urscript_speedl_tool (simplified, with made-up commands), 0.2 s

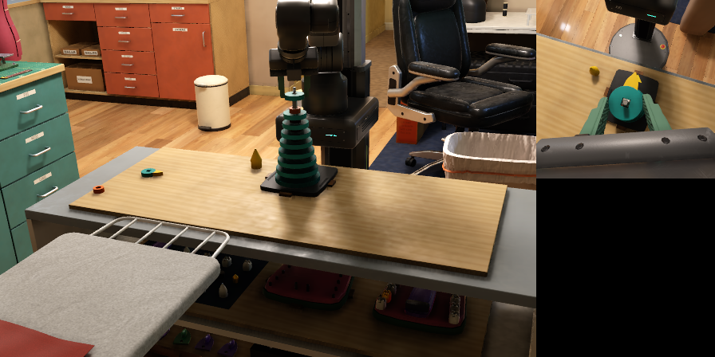R 44 405 1522, 1 87 50, 100 0 -2, 47. Base. Camera 662, -2 38 92, 100 5 0

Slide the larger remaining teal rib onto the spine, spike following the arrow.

speedl(in_tool([-0.039, 0.004, 0.062, 0.00, 0.00, 0.00]), a=5)
rq_move(169)
set_base([0.000, 0.000, 0.00])
